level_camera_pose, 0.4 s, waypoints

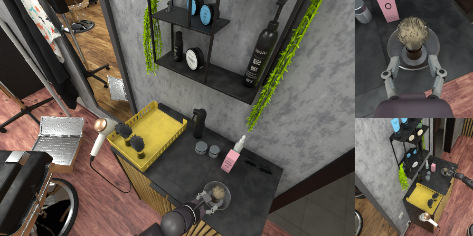R 127 707 177, 70 52 49, 57 -1 -82, 49. Camera 775, 1 77 64, 100 -1 0
R532677294570552549557499418049

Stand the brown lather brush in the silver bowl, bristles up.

R521676287571550549557499418049
